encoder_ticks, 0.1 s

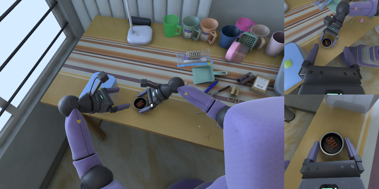R joints 59 11 -40 57 -101 58 -57, 519 24 19, 28 77 -57, 94 -34 0, 68. L joints 77 28 -32 58 -82 93 -63, 497 100 170, 6 -82 -56, -100 -7 0, 68. Torso joints 234. Camera 154 138 733, 48 -17 -86, -46 -88 -9
2723,2177,1598,2698,903,2708,1402,68,2925,2367,1681,2708,1117,3104,1329,68,234

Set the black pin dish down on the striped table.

2724,2181,1598,2706,901,2711,1409,68,2925,2367,1681,2708,1117,3104,1330,68,234
